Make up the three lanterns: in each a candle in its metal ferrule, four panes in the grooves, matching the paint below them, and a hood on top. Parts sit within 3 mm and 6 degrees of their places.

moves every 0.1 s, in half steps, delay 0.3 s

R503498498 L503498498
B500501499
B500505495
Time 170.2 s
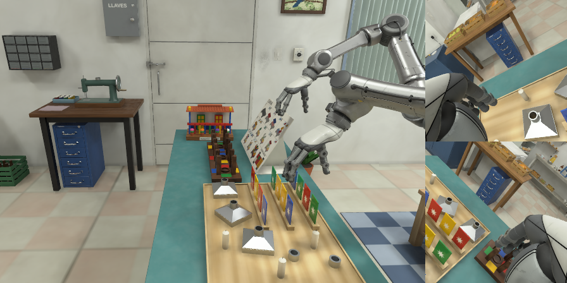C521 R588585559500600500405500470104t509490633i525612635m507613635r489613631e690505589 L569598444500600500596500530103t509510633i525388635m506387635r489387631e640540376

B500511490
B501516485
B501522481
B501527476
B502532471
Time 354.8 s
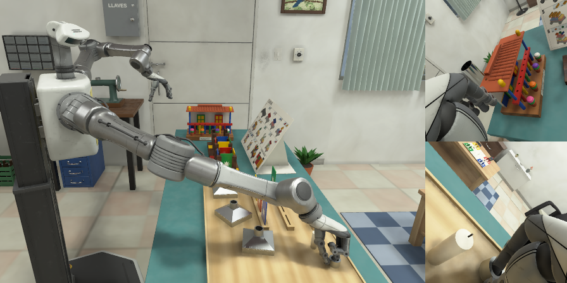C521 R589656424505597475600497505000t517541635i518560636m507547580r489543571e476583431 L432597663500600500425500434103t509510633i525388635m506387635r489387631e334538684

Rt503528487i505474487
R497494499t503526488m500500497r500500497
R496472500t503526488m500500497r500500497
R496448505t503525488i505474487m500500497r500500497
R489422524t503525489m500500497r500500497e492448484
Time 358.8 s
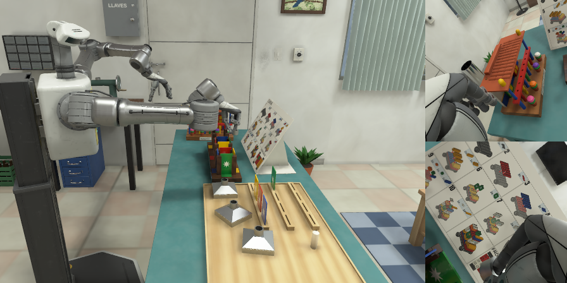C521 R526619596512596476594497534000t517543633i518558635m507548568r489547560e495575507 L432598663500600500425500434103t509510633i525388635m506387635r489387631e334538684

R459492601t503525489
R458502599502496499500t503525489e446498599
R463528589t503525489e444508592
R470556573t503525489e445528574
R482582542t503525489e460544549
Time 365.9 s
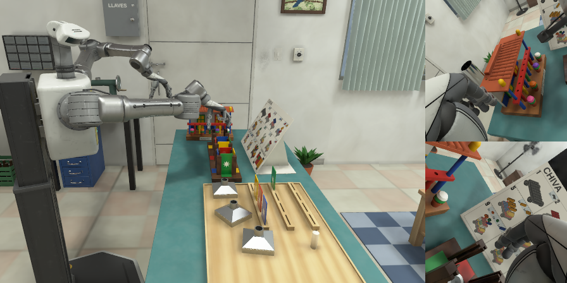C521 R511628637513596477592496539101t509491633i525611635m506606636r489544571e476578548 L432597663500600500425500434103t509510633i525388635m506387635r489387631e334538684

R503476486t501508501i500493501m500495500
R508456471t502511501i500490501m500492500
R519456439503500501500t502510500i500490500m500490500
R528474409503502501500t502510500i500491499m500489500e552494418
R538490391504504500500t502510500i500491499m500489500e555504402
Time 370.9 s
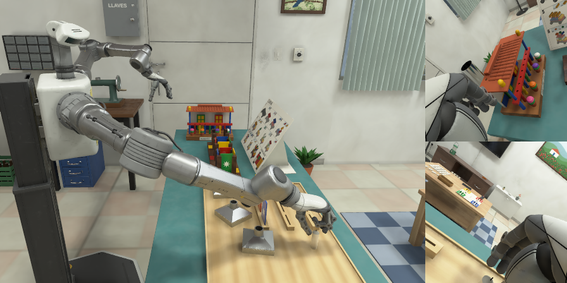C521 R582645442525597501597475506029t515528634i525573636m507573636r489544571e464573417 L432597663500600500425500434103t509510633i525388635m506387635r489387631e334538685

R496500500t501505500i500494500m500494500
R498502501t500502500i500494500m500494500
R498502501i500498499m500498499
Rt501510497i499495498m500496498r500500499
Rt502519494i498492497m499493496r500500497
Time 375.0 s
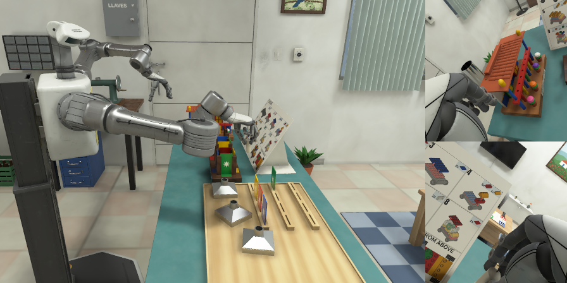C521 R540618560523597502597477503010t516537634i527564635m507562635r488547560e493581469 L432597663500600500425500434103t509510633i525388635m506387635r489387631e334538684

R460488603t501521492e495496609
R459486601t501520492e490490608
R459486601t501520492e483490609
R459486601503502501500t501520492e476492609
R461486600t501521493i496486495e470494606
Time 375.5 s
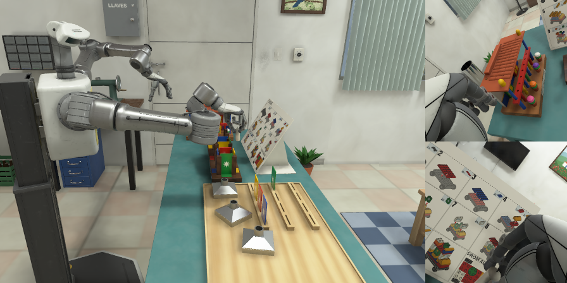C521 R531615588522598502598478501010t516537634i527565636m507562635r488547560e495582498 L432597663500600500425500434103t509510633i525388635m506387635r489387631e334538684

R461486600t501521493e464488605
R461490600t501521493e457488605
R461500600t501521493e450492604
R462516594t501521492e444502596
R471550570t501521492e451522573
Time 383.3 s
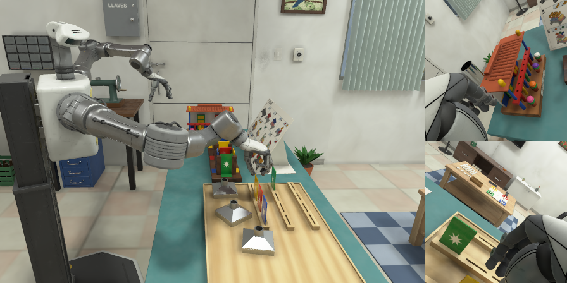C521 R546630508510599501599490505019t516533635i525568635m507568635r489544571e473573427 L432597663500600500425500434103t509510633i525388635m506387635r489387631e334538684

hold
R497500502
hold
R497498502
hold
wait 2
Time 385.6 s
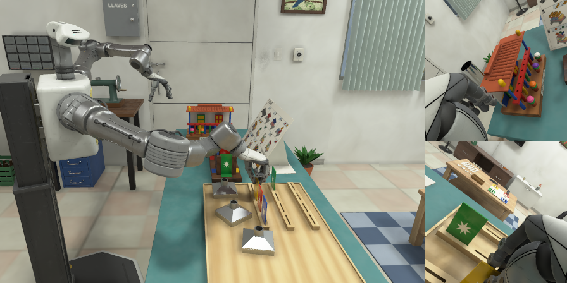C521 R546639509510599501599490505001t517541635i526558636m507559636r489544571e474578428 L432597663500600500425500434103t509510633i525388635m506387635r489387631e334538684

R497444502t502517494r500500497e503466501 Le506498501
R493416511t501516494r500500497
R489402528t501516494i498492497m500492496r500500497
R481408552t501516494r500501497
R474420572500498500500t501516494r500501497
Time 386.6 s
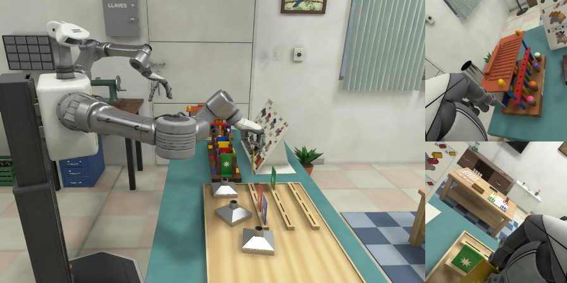C521 R541613523510599501599490506000t518545634i525559635m507558635r489545562e480569436 L432597663500600500425500434103t509510633i525388635m506387635r489387631e334538684

R462482606t501516494
R462484606500498500500t501516494
R463484603t501516494e526502609
R462484602t501516494e518496604
R463484603t501515494e512498610
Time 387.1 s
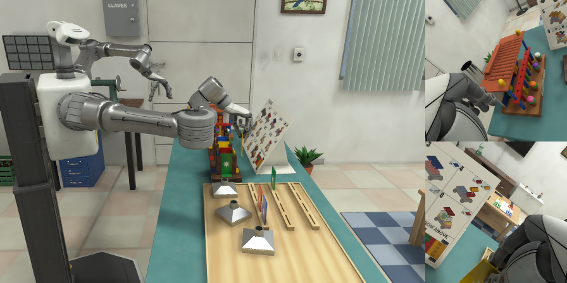C521 R533607551510599501599490506000t518545634i525559635m507558635r489546560e492571460 L432597663500600500425500434103t509510633i525388635m506387635r489387631e334538684

R463484603t501515494e506498612
R463484603t501515494e500494613
R462484602t501515494i499492497e493492610
R463482603502498499500t500515494e488488609
R462484602t500515494e481488606
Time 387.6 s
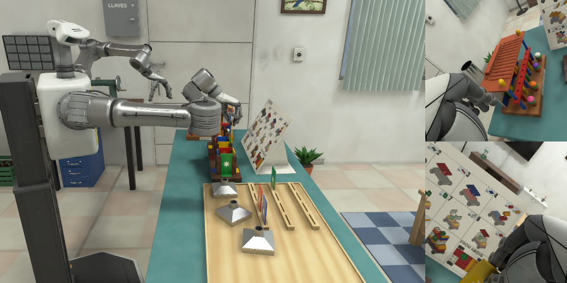C521 R524603579510599501599490507000t518544634i525559635m507558635r489546560e496571488 L432597663500600500425500434103t509510633i525388635m506387635r489387631e334537684

R464484600t500515494e476488605
R464482600t500515494e469488604
R464486600t500515495e462486602
R464496600t500515495
R465508599t500515495
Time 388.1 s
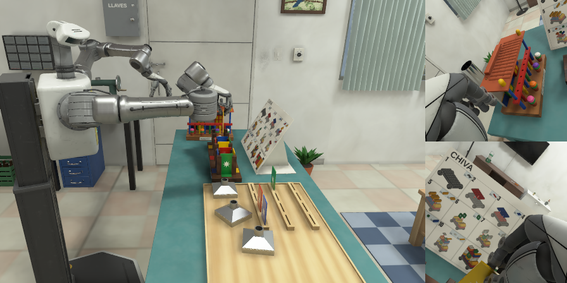C521 R515600607510600500599490507000t518544634i526559635m507558635r489546560e493567516 L432597663500600500425500434103t509510633i525388635m506387635r489387631e334538684

R470534585t500515494m499492496
R477560561t500515494
R489564531t500515494
R496552509t500515495e491524512
R501528497t500515495e498512501
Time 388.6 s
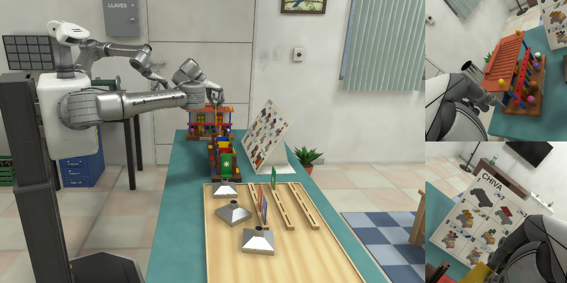C521 R506601633510600500599490507000t517544634i526559635m507558635r489546560e481566542 L432597663500600500425500434103t509510633i525388635m506387635r489387631e334537684

R500508496t500515495
Rt500515494
Rt500515494
Rt500515494
Rt500515495
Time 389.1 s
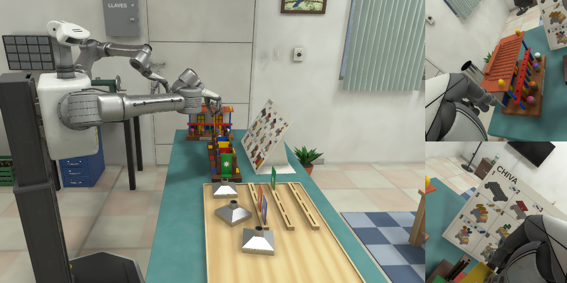C521 R505612638510599501599490507000t517544634i526559635m507558635r489546560e479572545 L432597663500600500425500434103t509510633i525388635m506387635r489387631e334537684

R501498494t500515495
R500498493t500515495
Rt500515494
Rt500515494
Rt500515494
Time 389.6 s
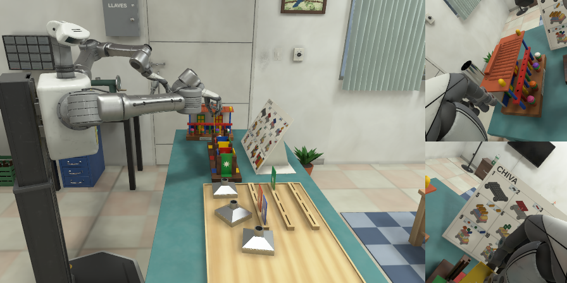C521 R505612638510599501599490507000t517544635i526559635m507558635r489546560e479572545 L432597663500600500425500434103t509510633i525388635m506387635r489387631e334537684

Rt500515495
R500498496501496502500t500515495
R500496496501488506500t500515495
R500496496500488507500t500515494
R500496496500494504500t500515494
R498498497t500515494
Rt500515495
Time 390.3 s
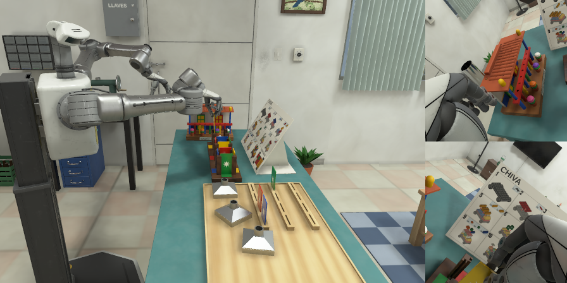C521 R505612637508600502599492512000t517544635i526559635m507558635r489546560e480572543 L432597663500600500425500434103t509510633i525388635m506387635r489387631e334537684

Rt500515495
Rt500515495
Rt500515494
Rt500515494m499491496
R498496497498502501500t500515494
Rt500515495
Rt500515494
R501502497t500515494
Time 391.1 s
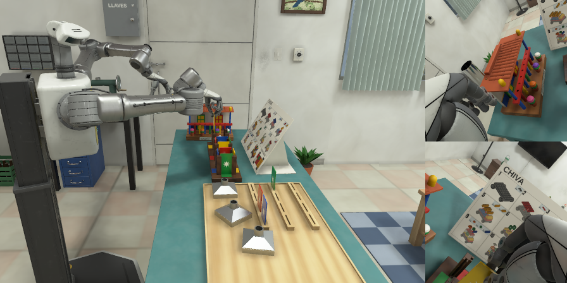C521 R505612637506600502599493514000t517544634i526559635m507558635r489546560e481572542 L432597663500600500425500434103t509510633i525388635m506387635r489387631e334537684

R501510497t500515494
R498510497t500515495
R498504497t500515495
Rt500515495
Rt500516494
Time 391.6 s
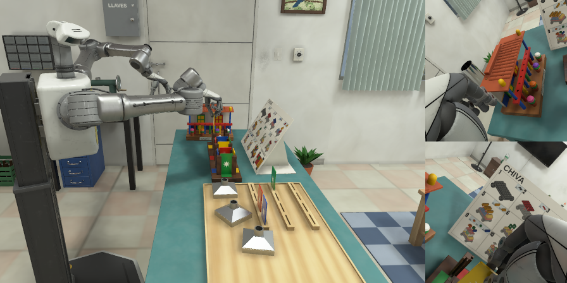C521 R505613637506600501599494513000t517544634i526559635m507558635r489546560e480572543 L432597663500600500425500434103t509510633i525388635m506387635r489387631e334537684

Rt500516494
Rt500515494
Rt500515494
Rt500515494
Rt500515494
Rt500515495
Rt500515495
Rt500515495
R498500497t500516494
R498518497t500516494
R498540497t500515494
R501556497t500515494
R501560497t500515494
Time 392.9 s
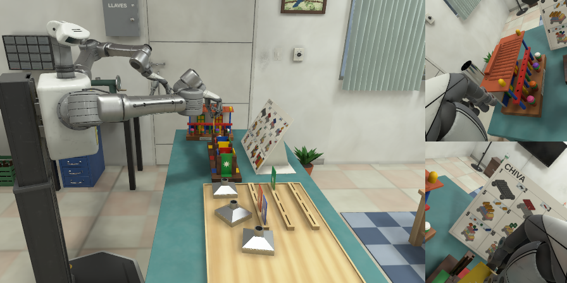C521 R505614637506600501599494513000t517544635i526559635m507557635r489546560e480573543 L432597663500600500425500434103t509510633i525388635m506387635r489387631e334537684

R498560497t500515494e494532501
R498558497t500515495e494530501
R498544497t500515495e494524501
R498530497t500512496i499495498m499494496
R500514496t500504499i500498500m500498499
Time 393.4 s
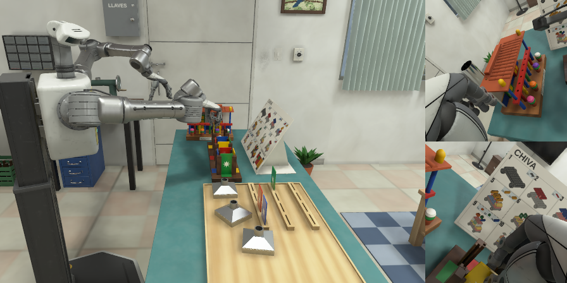C521 R505628637506600501599494513000t517544634i526559635m507557635r489546560e479581543 L432598663500600500425500434103t509510633i525388635m506387635r489387631e334538684

Rt500500499i500501500m500501500
Rt500499500
Rt500499500i500501500m500501500
R499500498t500499500i500501500m500501500
Rt500497500i500503500m500503500
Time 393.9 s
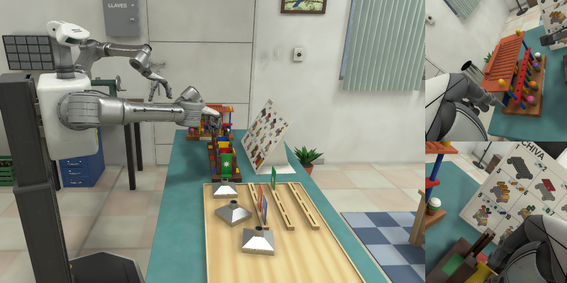C521 R505635637506600501599494513000t517543635i526560636m507558635r489546560e479584543 L431597663500600500425500434103t509510633i525388635m506387635r489387631e334538684

Rt499493500i500506500m500507500r500499503
Rt499492500i500508500m500508500r500499506
Ri500505500r500499506
Rr500499506
R500496496m499501500r500499505
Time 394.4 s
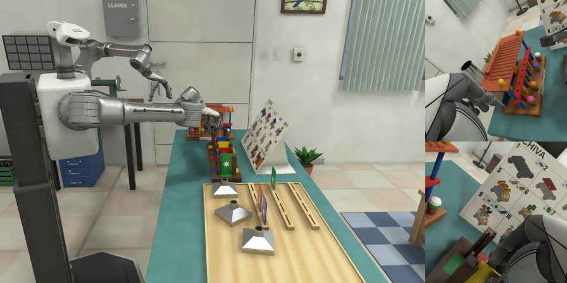C521 R505635637506600501599494513005t517540634i526562635m507561635r489546561e479585543 L432597663500600500425500434103t509510633i525388635m506387635r489387631e334538684

R500480496
R500458496r500499502
R507434484
R516422469
R531440440e534468453
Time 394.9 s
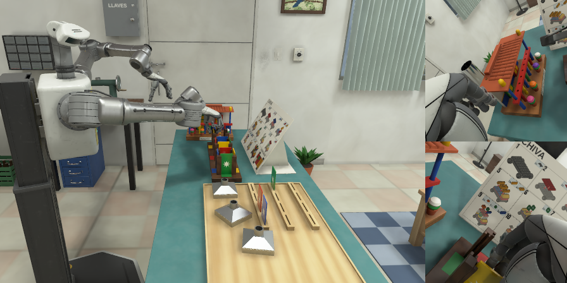C521 R505634637506600501599494513019t516533634i526568635m507568635r489544570e479584543 L432597663500600500425500434103t509510633i525388635m506387635r489387631e334538684

R545468418500502500500e542484427
R555492402e543498414
R556504401500502500500e538508413
R555508402e532508412
R553508403499502498500e526508413
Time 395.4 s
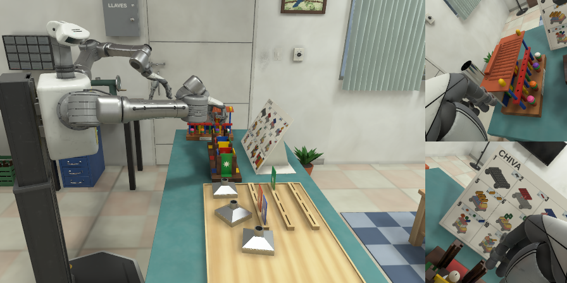C521 R511620626506600501599493513019t516533634i526568635m506568635r489543571e486577532 L432597663500600500425500434103t509510633i525388635m506387635r489387631e334538684

R555508402e521504414
R555510402500504500500
R555510402
R555510402499502498500
R555508402499502498500e504498415
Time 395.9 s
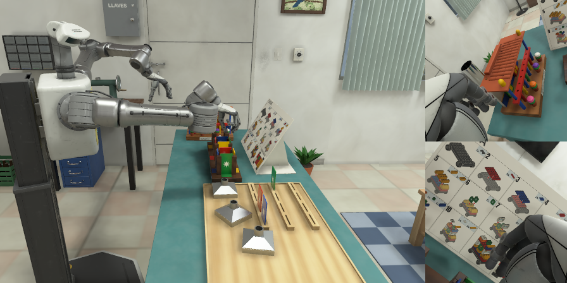C521 R525622601508600501599492511019t516533634i526568635m506568635r489543571e494579507 L432597663500600500425500434103t509510633i525388635m506387635r489387631e334538684

R553508403e500496417
R555510402499504498500e496498422
R555510402e493496424
R555508402501502497500
R555508402502502499500
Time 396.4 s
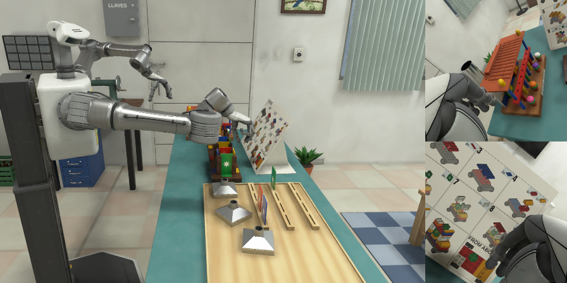C521 R539624576508600501599492509019t516533634i526568635m506568635r489543571e496579484 L432598663500600500425500434103t509510633i525388635m506387635r489387631e334538684

R555508402
R555510402499502498500e483492435
R551510404501504497500
R551508407
R542504424
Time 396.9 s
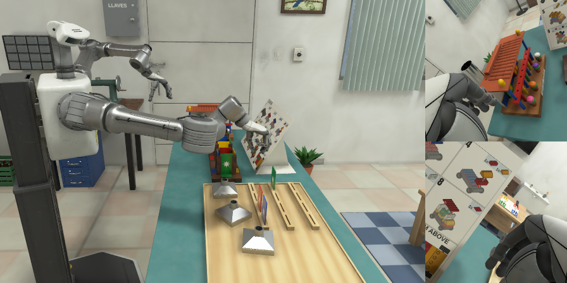C521 R554627551509600501599491507019t516533634i526568635m506568635r489543571e492578463 L432597663500600500425500434103t509510633i525388635m506387635r489387631e334538684

R529504444
R516502469
hold
hold
hold
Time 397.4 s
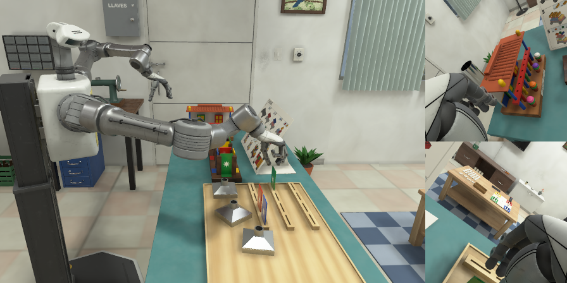C521 R566630529510599501599490505019t516533634i526568635m506568635r489543571e488577450 L432597663500600500425500434103t509510633i525388635m506387635r489387631e333539684

hold
hold
R498498501
hold
hold
R497498499
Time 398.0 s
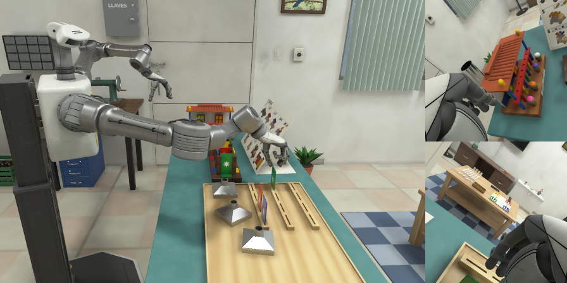C521 R566630528510599501599490505019t516533634i526568635m506568635r489543571e487577450 L432597663500600500425500434103t509510633i525388635m506387635r489387631e334539684

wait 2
R497516499
R499534498
R499542498
R499536498t500502500i500498500m500498500
R497524499499500498500t501505500i500495500m500495500
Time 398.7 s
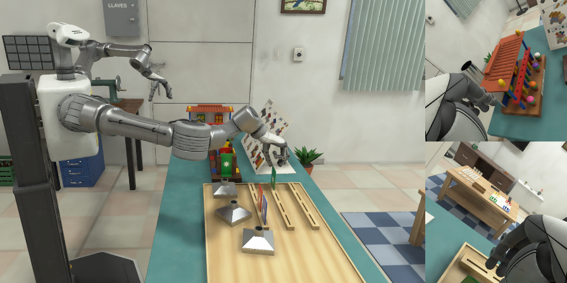C521 R566631529510599501599490505019t516533634i526568635m506568635r489543571e488578450 L432597663500600500425500434103t509510633i525388635m506387635r489387631e334539684

R497510499t501505500m500495500
Rt501505500i499495500m500495500
R497500499t501505500i500495500m500495500
Rt501504500i500495500m500495500
R499500498t501504500i500495500m500495500
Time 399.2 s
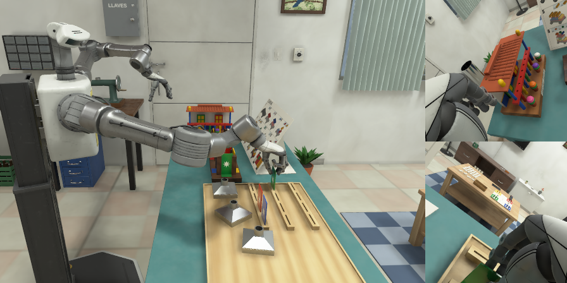C521 R566639528511599501599489505011t516537634i526564635m506564636r489543571e487582451 L432597663500600500425500434103t509510633i525388635m506387635r489387631e334539684

Rt501504500i500495500m500495500
Rt500504499i499498499m500498499
Rt501510496i498496498m500497497r500501497
Rt502516494i498494497m500494496r500500497
R497494499t501515494r500500497
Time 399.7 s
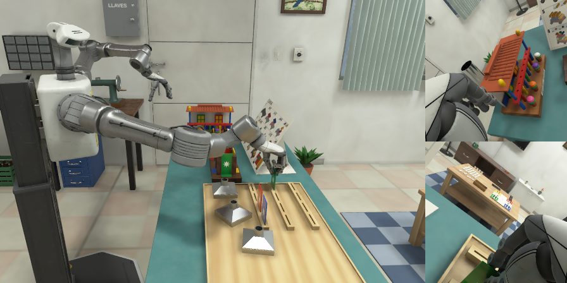C521 R566639528511599501599489505000t517541635i526558636m507558636r489543571e487582451 L432597663500600500425500434103t509510633i525388635m506387635r489387631e334539684

R497470499t501515494i499492497m499492496r500500497
R497440499t501515495r500500497
R496410505t501515495i498492497r500500497e504456502
R491394515500498500500t501515495r500501497e509444511
R481396538500492500500t501515494r500501497
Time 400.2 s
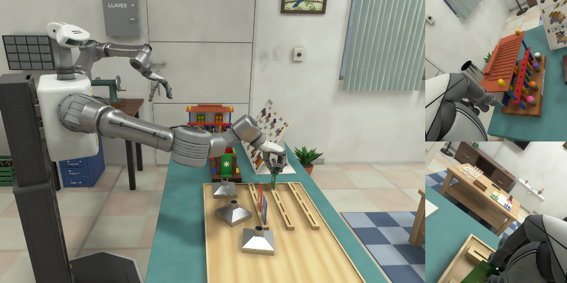C521 R566638528511599501599489506000t517544634i526558635m507558635r489544567e487582450 L432597663500600500425500434103t509510633i525388635m506387635r489387631e334539684

R469412560498484501500t501515494m500493497r500501497
R461432581498472501500t501515494
R456452591500466500500t501515495r500501498
R453470598501462502500t501515495
R452484596501460502500t501515494r500502499e514494545
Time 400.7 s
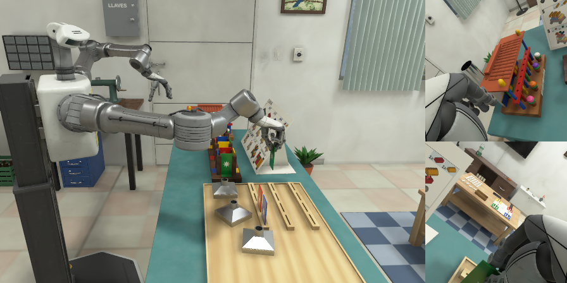C521 R563614536511599501599489511000t517544634i526558635m507558635r489545562e489570453 L432597663500600500425500434103t509510633i525388635m506387635r489387631e334539684

R454492592501460502500t501515494
R456494589502460499500t501515494
R458496588502460499500t501515494
R457498586503460501500t501515494
R457498586501460502500t501514495
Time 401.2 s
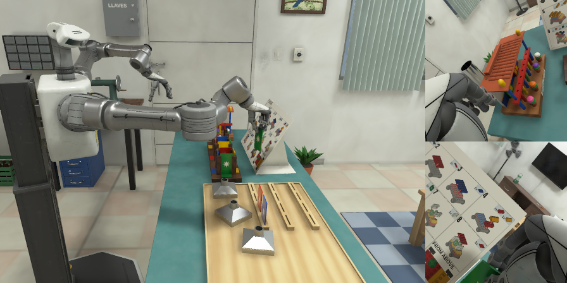C521 R552607561509600504590490543000t517544634i526558635m507558635r489547560e493567464 L432597663500600500425500434103t509510633i525388635m506387635r489387631e334539684

R459498585500460500500t501514495e508496559
R459496585502460499500t501515495
R459496582502460499500t501515494i498493497
R459496582503460501500t501515494
R459496582501460502500t501515494
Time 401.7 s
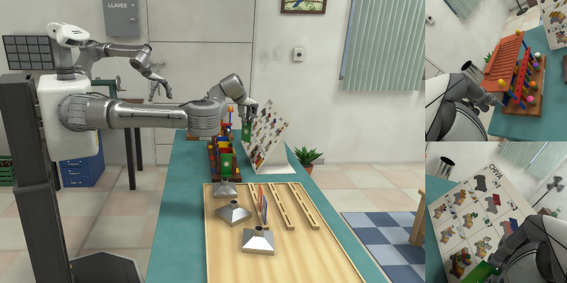C521 R541606585507600507568490573000t517543634i526558635m507558635r489547560e495568477 L432597663500600500425500434103t509510633i525388635m506387635r489387631e334539684

R459496585500460500500t501514494
R456494589502460499500t501514495
R456496591502460499500t501514495
R454496592502460499500t501515495e483496600 Le504502502
R452496596500462500500t501515495
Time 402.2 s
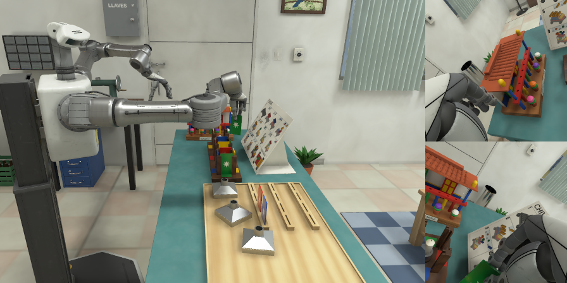C521 R531606608504600509537490592000t517543634i525558635m507557635r489547560e496568494 L432597663500600500425500434103t509510633i525388635m506387635r489387631e334538684

R451496599502462499500t500515495
R451502599502468499500t500515494
R456510589502478499500t500515494
R469522557502488499500t500515494
R486534523t500514494
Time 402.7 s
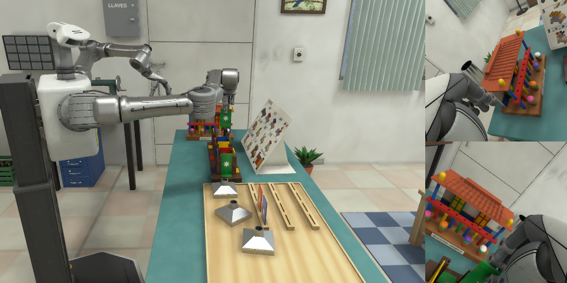C521 R519606634500600510502490599000t517543634i525558635m507557635r489547560e491567521 L432598663500600500425500434103t509510633i525388635m506387635r489387631e334539684

R497526502t500514494
Rt500514495
Rt500515495
Rt500515495
Rt500515495
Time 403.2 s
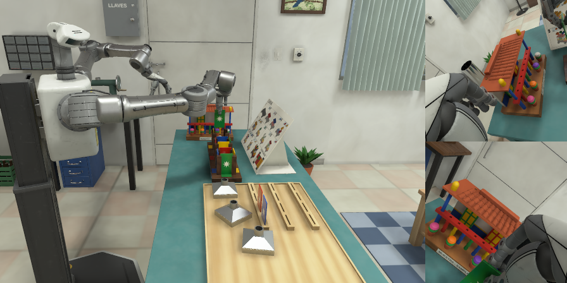C521 R513612648499599510491490599000t517543634i525558635m507557635r489547560e484571536 L432597663500600500425500434103t509510633i525388635m506387635r489387631e334539684

Rt500515495
R500498493t500515495
R500496493t500515494
R500496493t500515494m499493496
Rt500515494
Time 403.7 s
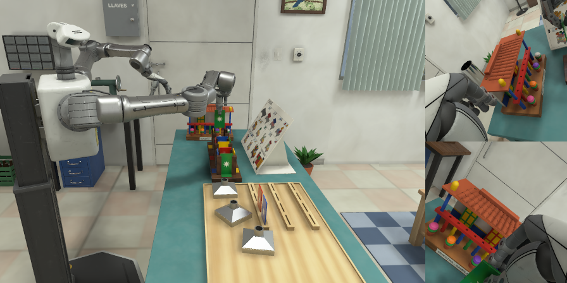C521 R513612648499599510492490599000t517543634i525558635m507557635r489547560e484571536 L432597663500600500425500434103t509510633i525388635m506387635r489387631e334539684

Rt500514495
Rt500514495i499493498
R497500495500498500500t500514495m499493497
R496504493501494502500t500514495
R497504495503492501500t500515495
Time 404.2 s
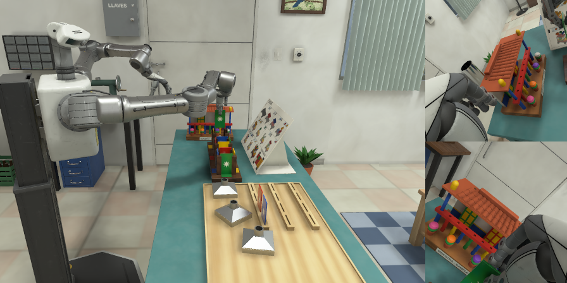C521 R513612647499599510492489599000t517543634i525558635m507557635r489547560e485571536 L432597663500600500425500434103t509510633i525388635m506387635r489387631e334539684

Rt500515494
Rt500515494
R497498495t500515494
Rt499514495
Rt499514495
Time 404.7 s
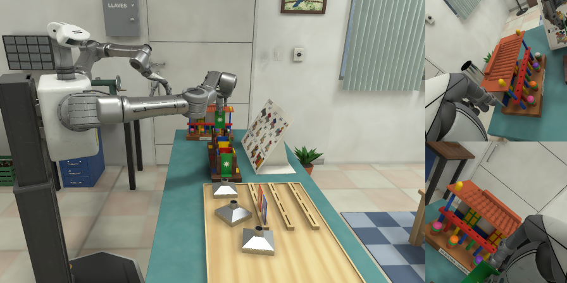C521 R513613647499599511488488599000t517543634i526558636m506557635r489547560e484572536 L432597663500600500425500434103t509510633i525388635m506387635r489387631e334539684

R500498496501500502500t499515495
R500498496500502504500t499515495m500494497
Rt499515494
Rt499515494
R498502497t499515494
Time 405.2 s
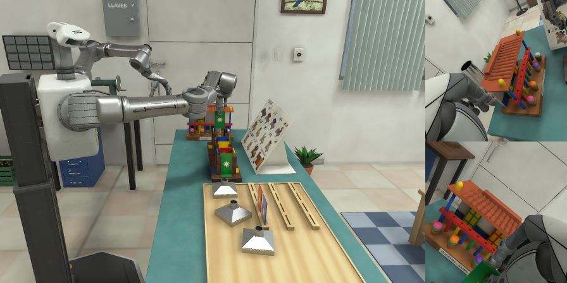C521 R513613647498599512488488599000t517543634i526558636m506557635r489547560e485572536 L432597663500600500425500434103t509510633i525388635m506387635r489387631e334539684

R498508497t499514494
R497510495t499514494
Rt499514495
Rt499515495
Rt499515495
